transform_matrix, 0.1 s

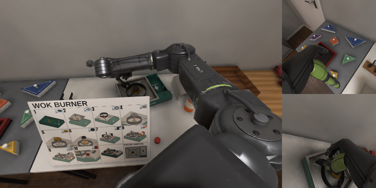R 556 -261 117, 5 -13 -99, 46 -88 14, 16, tips 15 31 124, 24 62 125, 6 62 126, -10 40 66, -21 40 59. L 615 331 321, -4 -41 -91, -84 -48 25, 96, tips 15 12 123, 21 -106 124, 4 -106 125, -13 -107 122, -28 -104 102. Base. Head -36 51. Camera 87 -44 614, 51 -37 -78, -59 -81 0
right matrix: 0.888 0.457 0.055 0.556 0.460 -0.879 -0.127 -0.261 -0.010 0.138 -0.990 0.117; gripper: 0.016; thumb: 0.015 0.031 0.124; index: 0.024 0.062 0.125; middle: 0.006 0.062 0.126; ring: -0.010 0.040 0.066; little: -0.021 0.040 0.059
left matrix: 0.542 -0.840 -0.036 0.615 -0.774 -0.482 -0.411 0.331 0.328 0.251 -0.911 0.321; gripper: 0.096; thumb: 0.015 0.012 0.123; index: 0.021 -0.106 0.124; middle: 0.004 -0.106 0.125; ring: -0.013 -0.107 0.122; little: -0.028 -0.104 0.102
base: 0.000 0.000 0.000
head: -0.627 0.888

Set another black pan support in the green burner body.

right matrix: 0.888 0.457 0.055 0.556 0.461 -0.878 -0.127 -0.261 -0.010 0.138 -0.990 0.117; index: 0.024 0.063 0.125; middle: 0.006 0.063 0.125; little: -0.022 0.040 0.059
left matrix: 0.541 -0.840 -0.035 0.615 -0.774 -0.482 -0.411 0.331 0.328 0.250 -0.911 0.321
